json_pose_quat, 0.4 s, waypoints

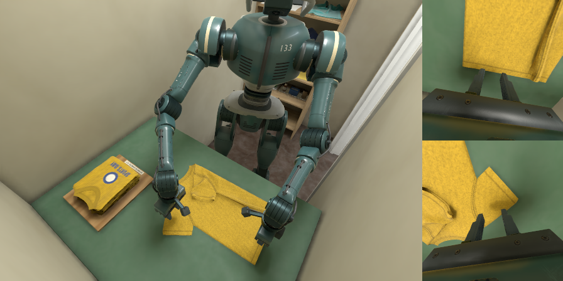R 575 -219 847, 0 0 -100, 94 -33 1, 38. L 579 120 844, 1 -1 -100, -94 33 -1, 35. Base. Camera 896 -16 1633, -67 -14 -73, -24 97 3
{"right": {"position": [0.575, -0.219, 0.847], "rotation": [0.002, 0.815, 0.579, 0.001], "gripper": 0.038}, "left": {"position": [0.579, 0.120, 0.844], "rotation": [0.000, -0.580, 0.815, -0.004], "gripper": 0.035}, "base": [0.000, 0.000, 0.000]}

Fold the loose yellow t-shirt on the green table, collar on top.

{"right": {"position": [0.603, -0.227, 0.840], "rotation": [0.004, 0.815, 0.579, 0.002]}, "left": {"position": [0.606, 0.112, 0.839], "rotation": [0.002, -0.580, 0.815, -0.005]}}
